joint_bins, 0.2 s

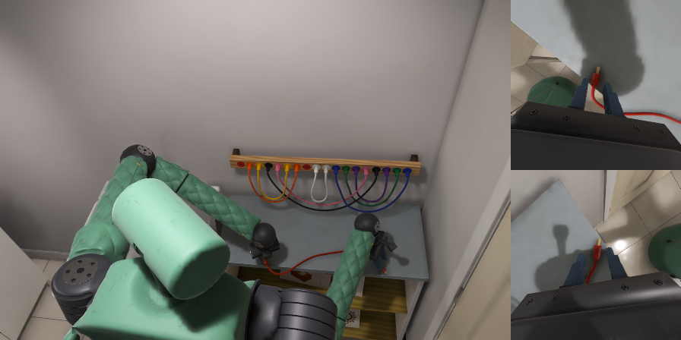R joints 7 0 15 100 -24 -107 87, 629 -451 52, -12 -34 -93, -94 33 0, 37. L joints 78 18 -126 106 -125 65 -44, 588 -5 52, 17 11 -98, 53 -85 0, 28. Torso joints 927. Camera -262 -316 1534, 64 22 -73, 21 -97 -11

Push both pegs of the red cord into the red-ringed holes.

128 128 129 126 129 131 129 86 126 128 128 126 126 126 128 64 128
